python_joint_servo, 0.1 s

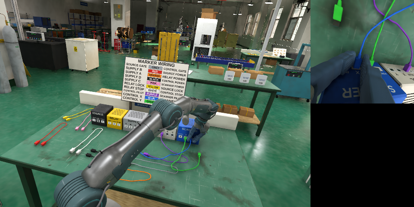R joints 46 57 49 14 83 -37, 553 -463 848, 6 29 -96, 21 93 29, 17. Torso joints 44. Base. Camera -337 -197 1481, 91 -3 -41, 0 -100 8
arm.servo_j([0.811, 0.998, 0.860, 0.247, 1.455, -0.645])
arm.gripper.move(0.017)
torso.move(0.044)
base.move(0.000, 0.000, 0.000)

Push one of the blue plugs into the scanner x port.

arm.servo_j([0.813, 0.990, 0.872, 0.248, 1.451, -0.646])
arm.gripper.move(0.028)
